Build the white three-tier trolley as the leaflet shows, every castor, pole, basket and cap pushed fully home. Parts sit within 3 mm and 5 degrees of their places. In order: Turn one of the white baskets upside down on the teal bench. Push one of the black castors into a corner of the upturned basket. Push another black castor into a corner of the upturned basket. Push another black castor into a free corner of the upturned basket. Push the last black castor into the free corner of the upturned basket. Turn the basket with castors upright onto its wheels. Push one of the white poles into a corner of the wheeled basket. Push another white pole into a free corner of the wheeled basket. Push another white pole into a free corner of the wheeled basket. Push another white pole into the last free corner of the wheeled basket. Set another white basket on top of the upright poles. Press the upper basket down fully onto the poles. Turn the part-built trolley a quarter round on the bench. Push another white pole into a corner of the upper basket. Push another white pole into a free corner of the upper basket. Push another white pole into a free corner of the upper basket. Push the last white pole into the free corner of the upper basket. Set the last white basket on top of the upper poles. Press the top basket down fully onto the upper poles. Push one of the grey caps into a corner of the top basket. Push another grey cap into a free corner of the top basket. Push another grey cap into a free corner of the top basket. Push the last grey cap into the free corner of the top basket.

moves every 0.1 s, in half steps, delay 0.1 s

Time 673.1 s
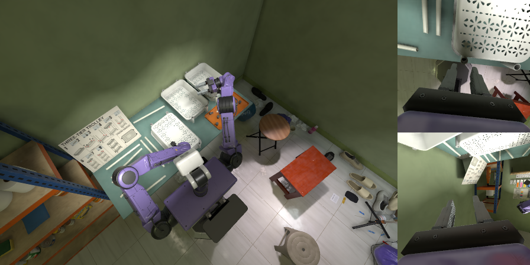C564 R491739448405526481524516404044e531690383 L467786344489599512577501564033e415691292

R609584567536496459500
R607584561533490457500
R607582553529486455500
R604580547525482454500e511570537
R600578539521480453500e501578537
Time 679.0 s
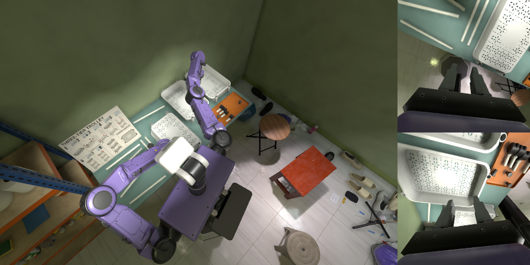C564 R482756471489597476592500460044e486692400 L447747328486599508552501585033e413652262

R504500501 L502500501 B500500531
B499500514
R508500503 B490500502
B476500498
L507498500 B460500498
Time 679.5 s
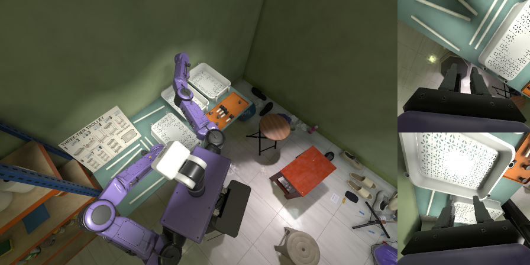C564 R463756467492597475595500469044e475692397 L442747322486599506543501590033e416652253

B448500499
B440500499
B438500500
B442500500
B451500500
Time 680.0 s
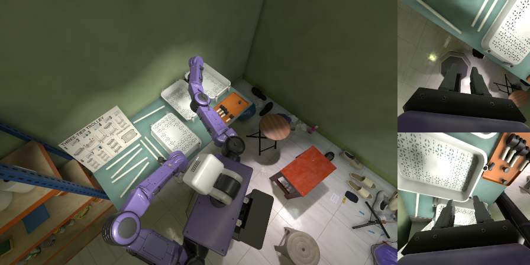C564 R488755457491597476595501469044e499692388 L466746312485599506544501590033e439652244

B465500499
B482500499
B495500493
B501500480
R496504502 B501500462
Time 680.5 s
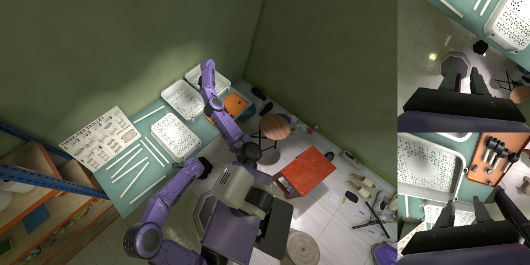C564 R503755451491597476595501468044e513692382 L481746306485599507544501590033e452652238

R508502503 B500500446
B500500433
R513498499 L510498500500502500500 B500500426
B500500424
B500500427
